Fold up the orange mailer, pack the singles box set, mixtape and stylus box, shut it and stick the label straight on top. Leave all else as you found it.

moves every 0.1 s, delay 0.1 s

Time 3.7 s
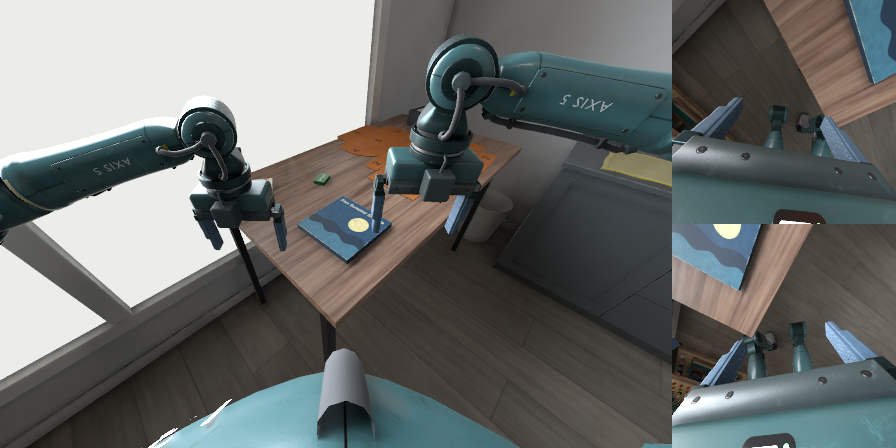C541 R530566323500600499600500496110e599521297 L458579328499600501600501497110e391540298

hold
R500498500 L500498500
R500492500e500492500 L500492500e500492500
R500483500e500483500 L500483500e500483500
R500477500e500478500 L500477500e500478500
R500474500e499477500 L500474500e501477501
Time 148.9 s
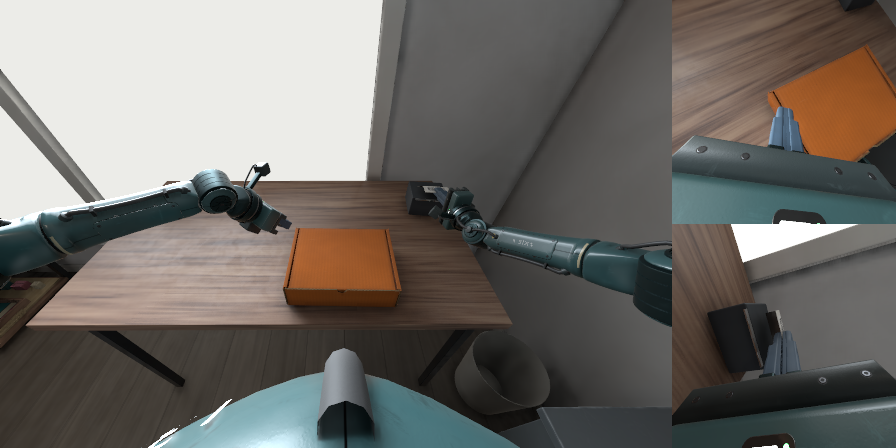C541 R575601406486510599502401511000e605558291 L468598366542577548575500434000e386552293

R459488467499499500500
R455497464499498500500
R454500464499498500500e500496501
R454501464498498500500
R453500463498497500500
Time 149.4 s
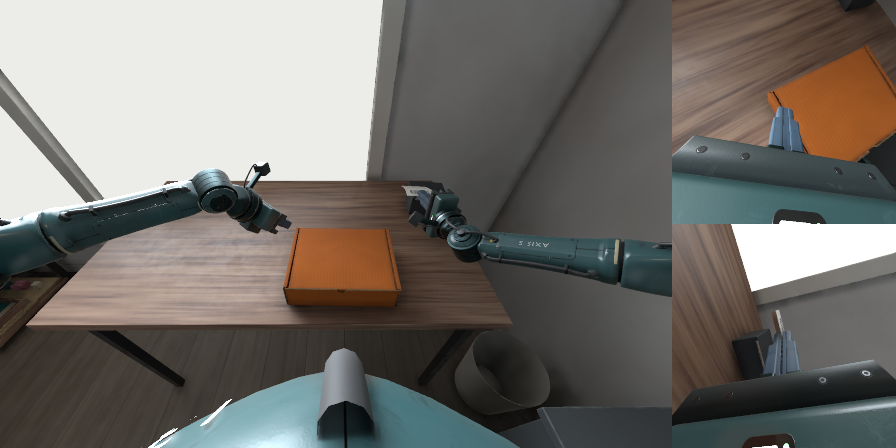C541 R554594388485512598501401513000e610552288 L468598366542577548575500434000e386552293

R455501463498497500500
R454500462498498501500e488505510
R454500463498498501500e483504514
R454500463498498500500
R454501463498498500500
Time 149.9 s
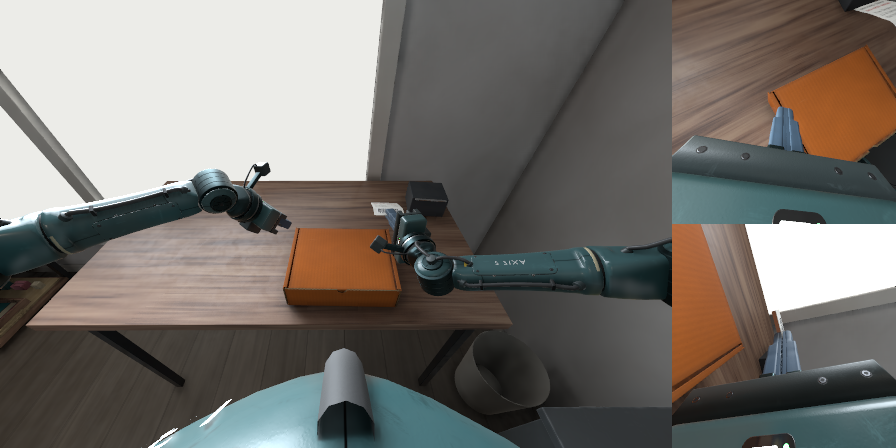C541 R529594367480516597501401517000e604554293 L469598366542577548575500434000e386552293

R454501463498498501500
R457504466498498500500e469515515
R462511469e467518513
R471515476499499500500e473519507
R485514487500499501500e484513502
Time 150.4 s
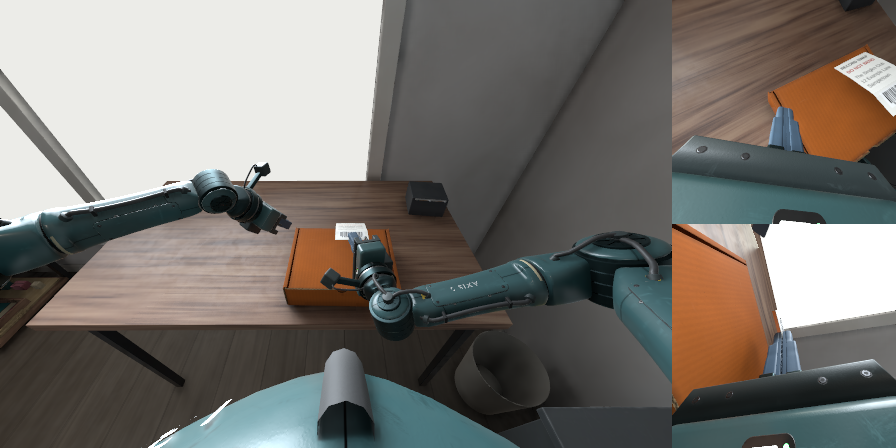C541 R505597347477520595500402521000e589563300 L469598366542577548575500434000e386552293

R495510496e494506500
Re498504499
hold
hold
R500509499 L511502500
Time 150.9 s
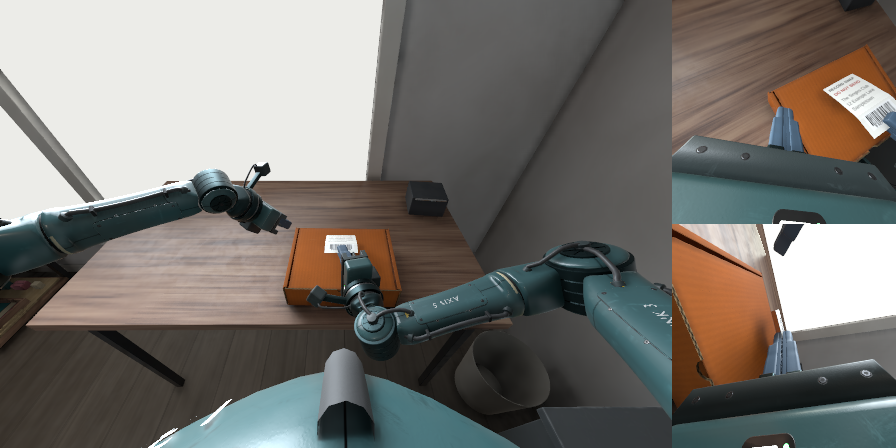C541 R501601344476520595501402521000e585567301 L469598366542577548575500434000e386552293

R500519499 L524505500
R500523499 L539508499e523505519
R500522498 L548510499e531507523
R501514498 L550511499e535510522
L549515499501500500500e537513519
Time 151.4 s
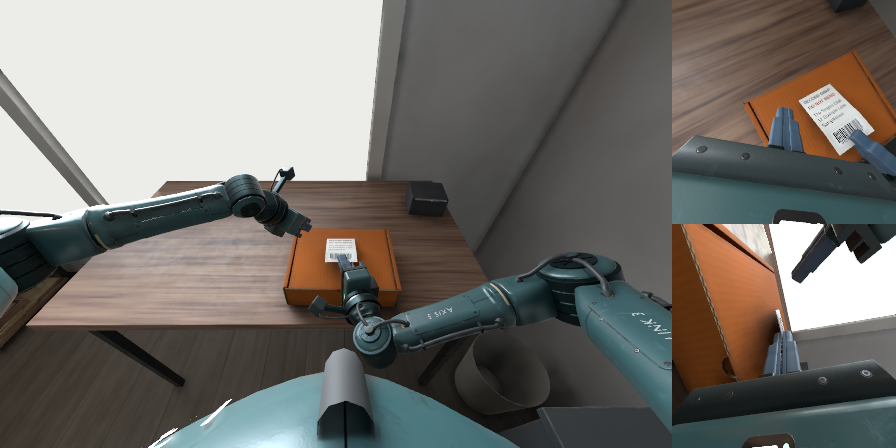C541 R501610343476520595501402521000e583572299 L484601366543577548575500434000e396555300

R500501500 L542521499
L532526499
L518523499500500500500
L508516499
L501511500
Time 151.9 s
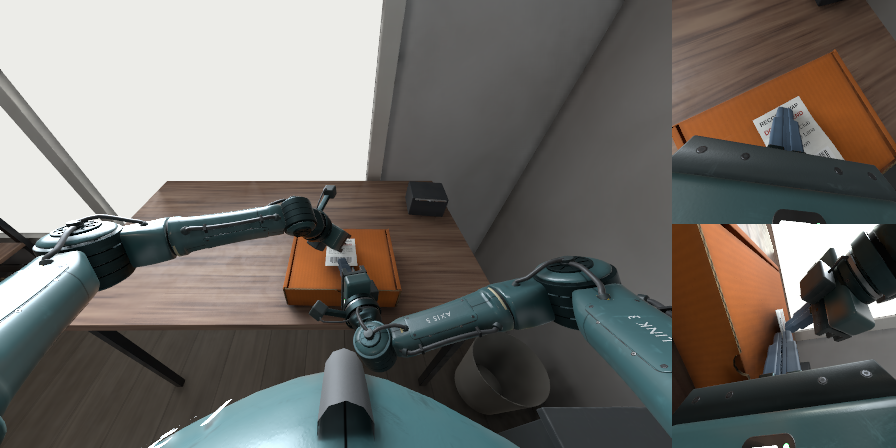C541 R501612343476520595501402521000e583572299 L504612365543577548575500434000e413563307

L501511499
hold
hold
R499500500500500500514
hold
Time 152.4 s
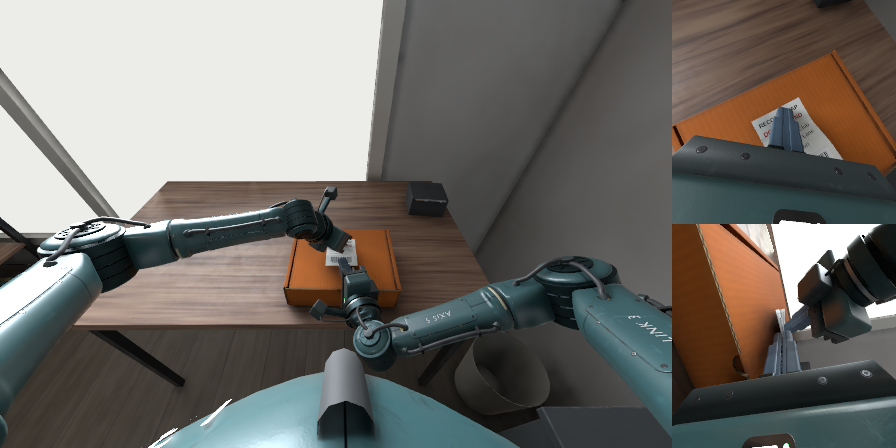C541 R501612344476520595501402521000e583573299 L504612365543576549575500434000e413563307

hold
R500500500
hold
hold
hold
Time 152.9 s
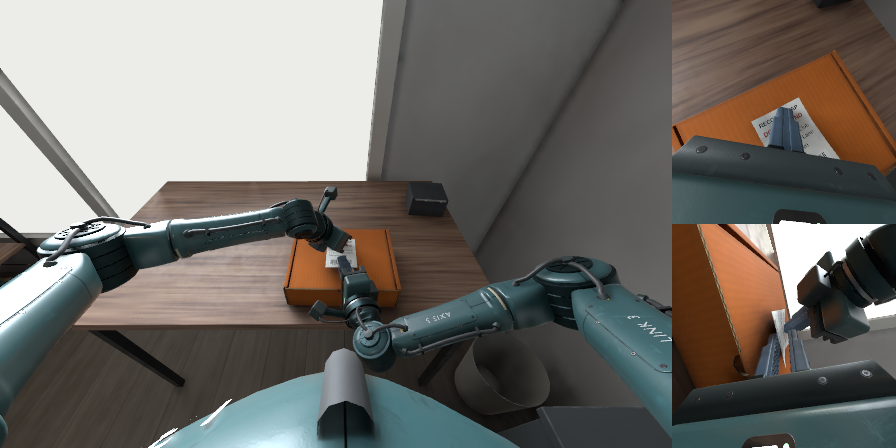C541 R501611343476520595501402520014e583573299 L504612366543576550575500434000e413563307

R501501500
R501501499
R501501498
R501501498
R501501498
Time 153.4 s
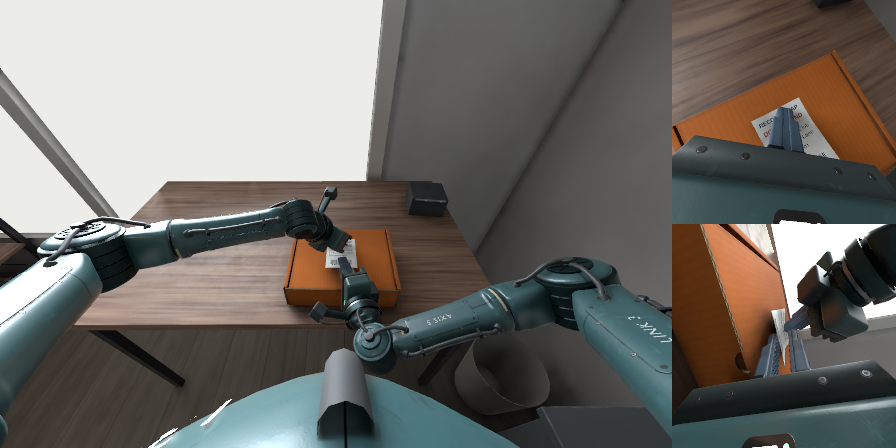C541 R501611343477520595501402520014e583573299 L504612366543576550575500434000e413563307

R502501496
R503500492
R503500488
R504501487e502501499
R504502489
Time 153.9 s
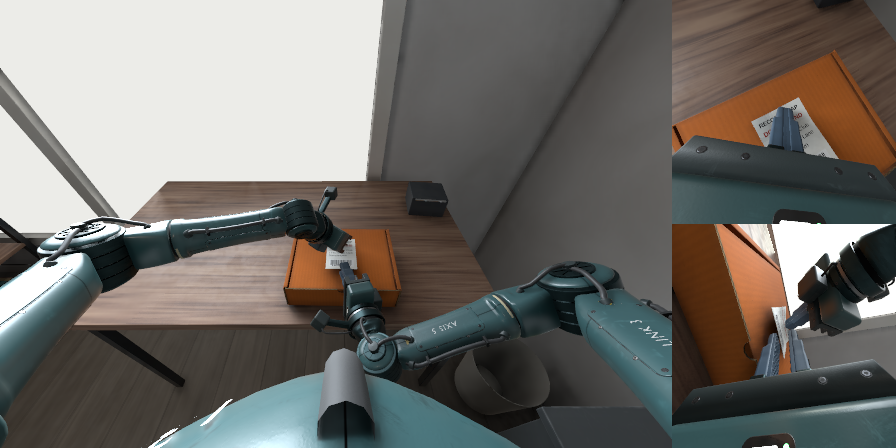C541 R503611338476520595501402521014e584574298 L504612366543576550575501434000e413563307

R502501494
R501500498
hold
hold
R500501501
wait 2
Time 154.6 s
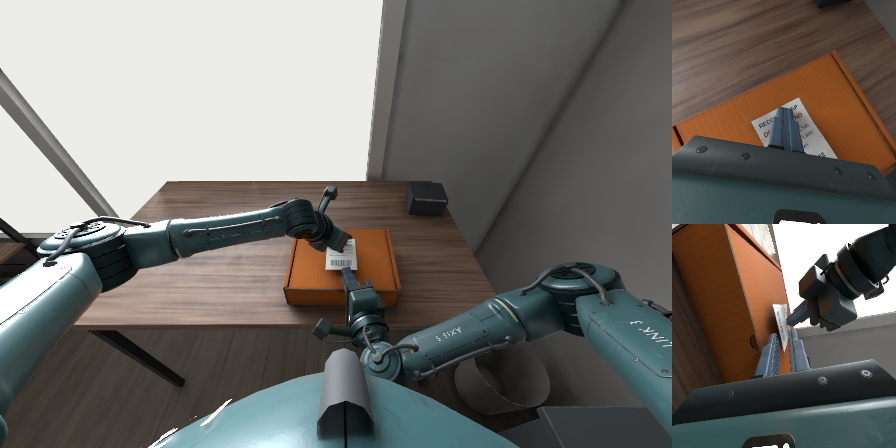C541 R503611335477520595501402520014e585574298 L504612366543576550575500434000e413563307

hold
R500502501
hold
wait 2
R509493499499500500536 L501510499
R519485497 L501507499
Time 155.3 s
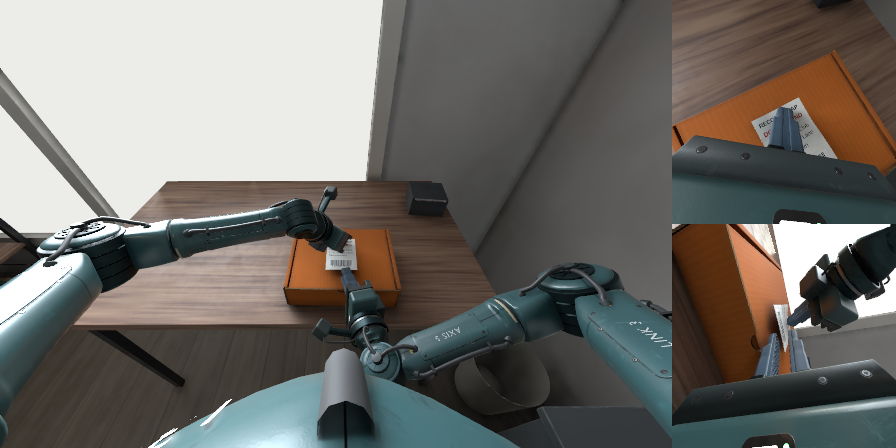C541 R504611335476520595501402521014e585574297 L504612365543576549575500434000e413563307

R531480496499500500500 L501501495
R542480496498500500500e543473485 L501495489
R549483496498499500500e549468477 L500493480
R552487497e550469467 L499495476
R553490498499500500500e547470460 L499505482
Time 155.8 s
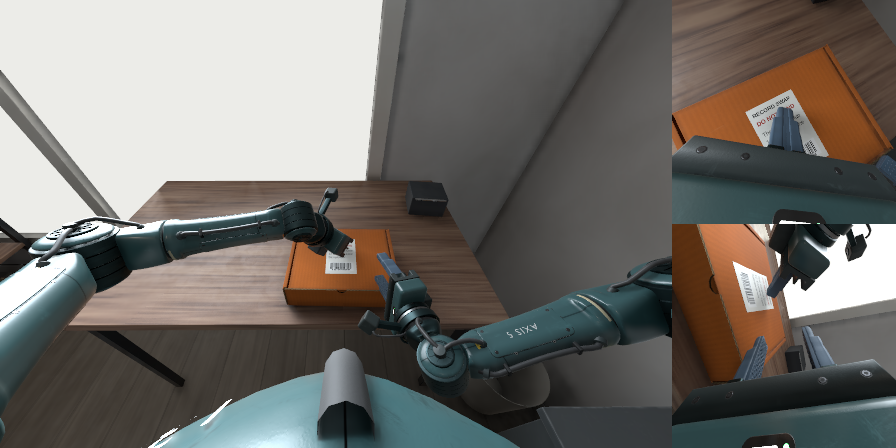C541 R525601332476523594501403524050e604562290 L504610359543577548575500434000e411563306

R550491498498500500500 L499511492
R539493498 L500510498
R527496499e521493464 L500505499
R513499500 L500500498
L500495494
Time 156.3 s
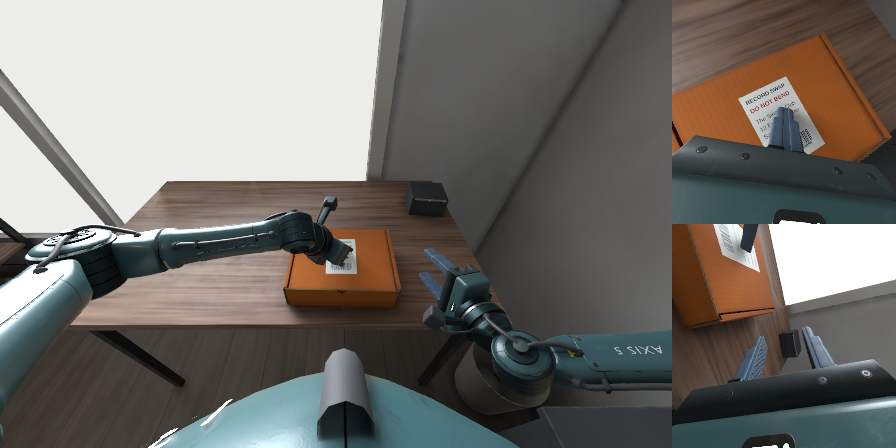C541 R545597331476524594501403526050e624550268 L504612356543576549575500434000e410565305

R500500501 L500492485
L500494477e494499497
L500503479e495501497
L499510488
L500512495
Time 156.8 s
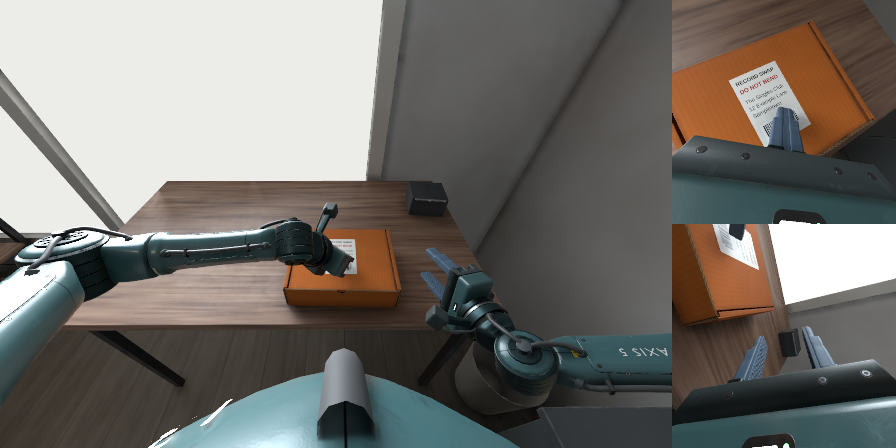C541 R546597331476524594501403525050e625550266 L504612347543577548575500434000e407564304

L500509499
hold
hold
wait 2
L500500500499500501540
L499491499499500501540
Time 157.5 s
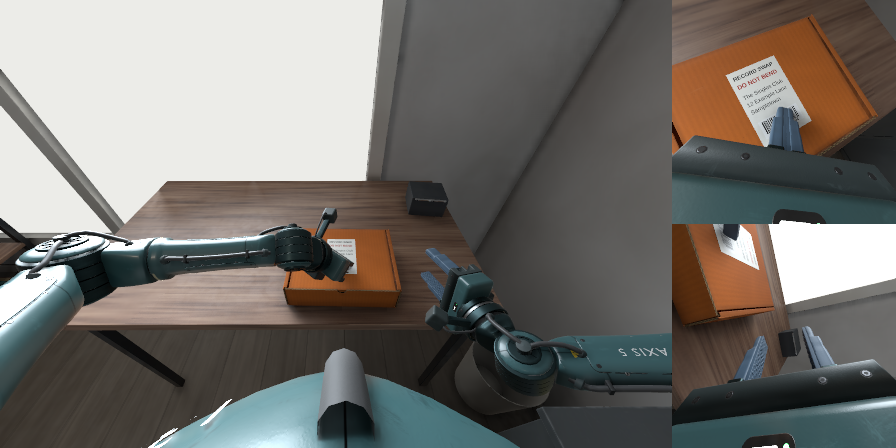C541 R546597331476524594501403525050e625551267 L504613346543576549575500434000e407566303

L491477498500500500540
L480469495500500500540
L466474492499500500540
L455481489499500500540
L450486488500500500532e455481469
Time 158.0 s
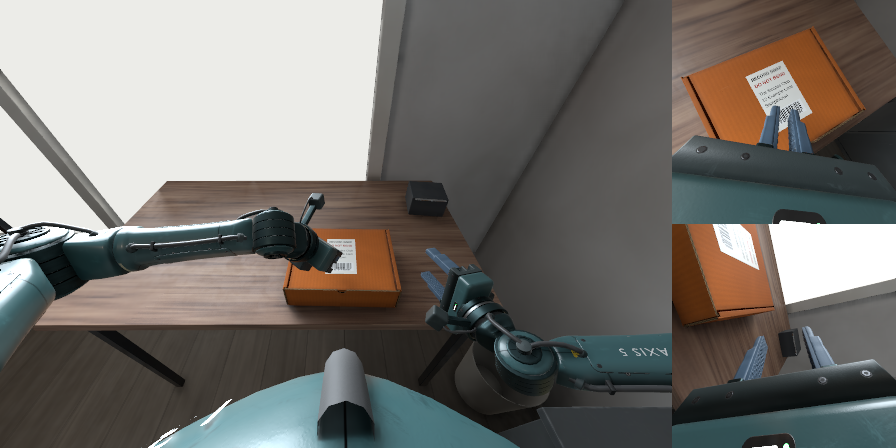C541 R546597331476524594501403525050e625550266 L495602344542577548575500434018e398559300

L450488487
L451489487
L452489488
L461491490499500500500
L472494493
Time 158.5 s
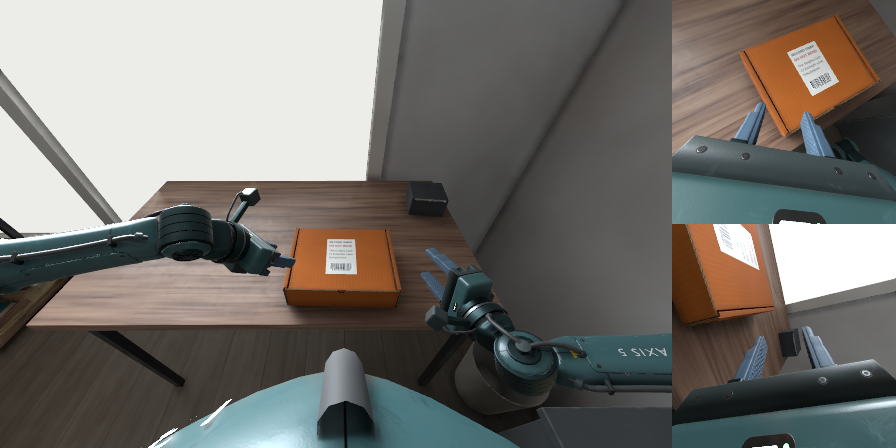C541 R546597331476524594501403525050e625551266 L468595337542576549575501434050e376550280

L485497497
L496499499500500500500
hold
hold
hold
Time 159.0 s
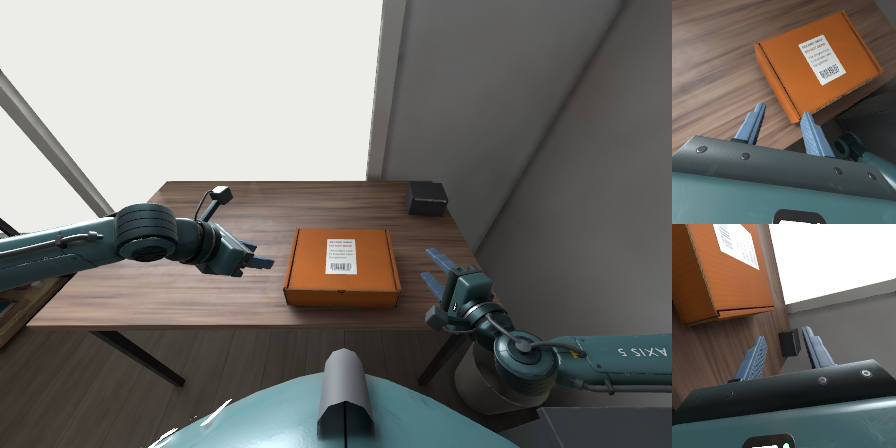C541 R546597331476524594501403525050e625551266 L460593335542577548575500434050e371547272

hold
hold
hold
hold
hold
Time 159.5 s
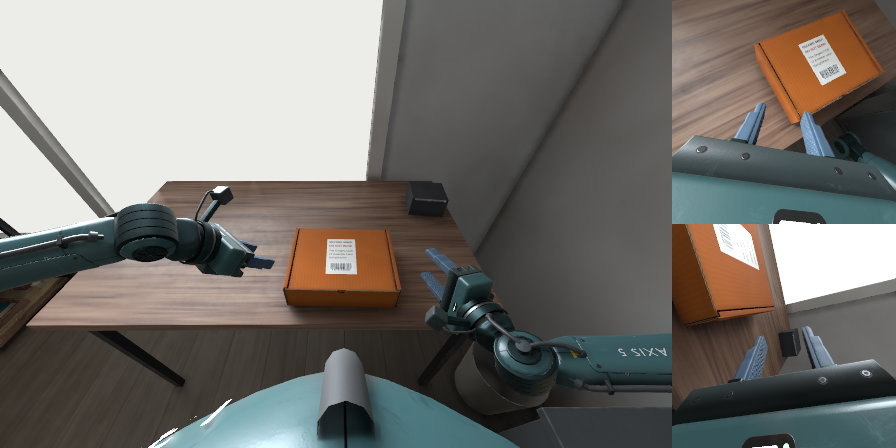C541 R546597331476524594501403525050e625551266 L460593335542577548575500434050e371547272

done
